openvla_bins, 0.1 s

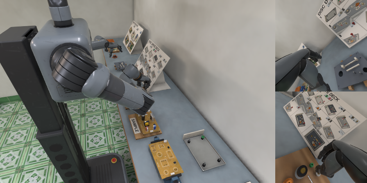R 40 -26 1123, 5 78 62, 76 -43 48, 19, tips 17 29 124, 25 65 124, 6 65 124, -13 40 66. L -205 -358 1459, 5 51 86, -81 52 -26, 96, tips 17 13 122, 29 -106 123, 6 -107 125, -18 -107 121. Base. Camera 714, 0 -80 -60

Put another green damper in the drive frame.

128 128 128 128 128 128 51 128 128 128 128 128 128 128 128 128 128 128 128 128 128 128 128 128 128 255 128 128 128 128 128 128 128 128 128 128 128 128 128 128 128
